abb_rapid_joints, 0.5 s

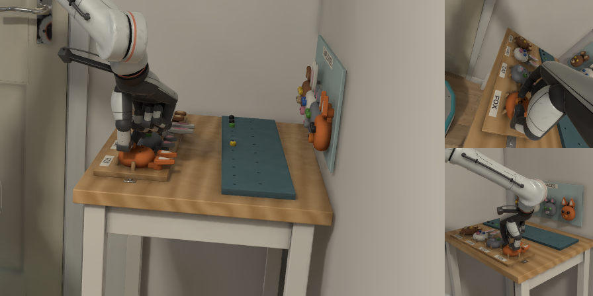R joints 51 8 113 14 89 -144, 421 -226 29, 1 7 -100, 63 77 6, 6, tips 22 48 150, 25 87 155, 9 64 89, -14 61 79, -32 59 72. Torso joints 318. Base. Camera -7 -1598 460, 40 87 -28, 92 -39 8
MoveAbsJ [51.1,8.5,112.8,14.3,89.5,-144.2], vmax, fine, tool0;
g_MoveTo 6.2;
Set_thumb [21.8,47.7,150.2];
Set_index [25.3,86.8,155.0];
Set_middle [9.2,63.6,89.3];
Set_ring [-14.0,60.6,79.3];
Set_little [-31.9,59.2,71.7];
Set_torso [318.2];
Set_base [0.0,0.0,0.0];

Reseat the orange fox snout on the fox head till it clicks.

MoveAbsJ [51.1,8.7,112.8,14.4,89.3,-144.4], vmax, fine, tool0;
g_MoveTo 6.8;
Set_thumb [22.9,48.8,149.2];
Set_index [25.7,88.8,153.6];
Set_ring [-14.2,60.7,79.3];
Set_little [-32.2,59.2,71.8];
